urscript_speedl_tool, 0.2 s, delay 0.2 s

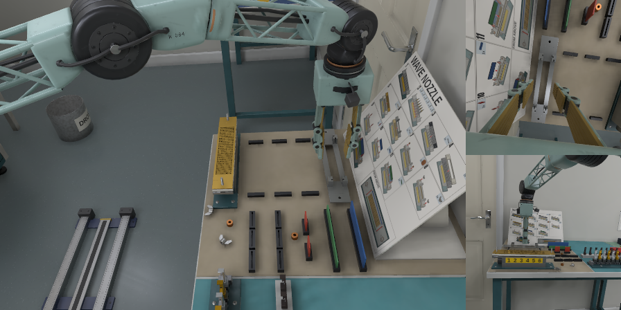R 205 702 772, 0 100 0, -100 0 4, 57. Camera 766, -6 67 74, 100 9 0

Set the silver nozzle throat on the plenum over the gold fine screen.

speedl(in_tool([0.001, 0.003, 0.031, 0.02, -0.02, 0.00]), a=5)
rq_move(230)
